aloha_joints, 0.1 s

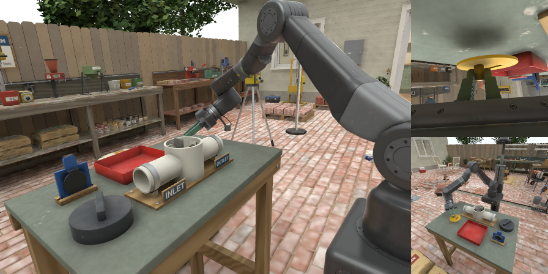R joints 18 59 53 61 64 80, 762 -76 63, 46 68 -57, -82 57 0, 14. Torso joints 446. Base. Camera 71 542 332, 66 -69 -29, -73 -68 -5
[0.312, 1.038, 0.922, 1.057, 1.123, 1.394, 0.13, 0.446, 0.000, 0.000, 0.000]

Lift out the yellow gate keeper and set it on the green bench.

[0.314, 1.075, 0.925, 1.078, 1.105, 1.350, 0.00, 0.446, 0.000, 0.000, 0.000]
